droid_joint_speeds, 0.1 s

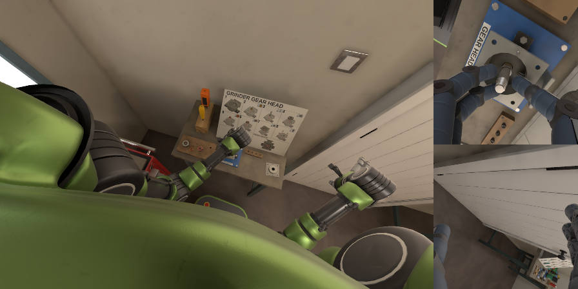R joints 31 -10 130 0 -110 0, 436 -433 242, 66 -39 -64, 55 -33 77, 126, tips 0 -75 146, 12 74 147, -12 74 147. L joints -30 0 96 -29 -80 -126, 440 67 67, -16 2 -99, 89 43 -14, 13, tips 0 16 145, 12 -18 146, -12 -12 145. Torso joints 755. Base. Head 20 66. Camera 88 20 918, 38 14 -91, 34 -94 0

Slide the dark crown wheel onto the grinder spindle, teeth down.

[0.00, 0.00, 0.00, 0.00, 0.00, 0.00, 0.00, 0.000, 0.000, 0.000, 0.000, 0.000, 0.000, 0.000, 0.000, 0.000, 0.00, 0.00, 0.00, 0.00, 0.00, 0.00, 0.86, 0.000, 0.000, 0.000, 0.000, 0.000, 0.000, 0.000, 0.000, 0.000, 0.000, 0.000, 0.000, 0.00, 0.00, 0.00]
